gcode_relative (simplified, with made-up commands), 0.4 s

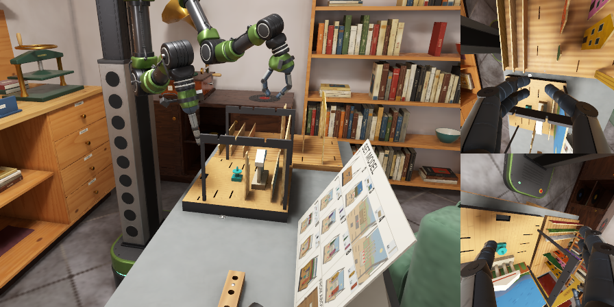R 315 -378 202, -1 56 -83, -35 77 53, 126, tips 0 -75 145, 12 74 146, -12 74 146. L 540 -129 255, -21 5 -98, 98 -4 -21, 23, tips 0 21 146, 12 -19 146, -12 -19 146. Base. Camera 654 -1402 529, -20 91 -38, 98 21 0

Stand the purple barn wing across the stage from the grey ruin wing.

T1 G91 G1 X-0.2 Y-0.4 Z0.2
T2 G91 G1 X14.0 Y93.1 Z-20.1 A2.1 B-0.8 C1.0 S23.1
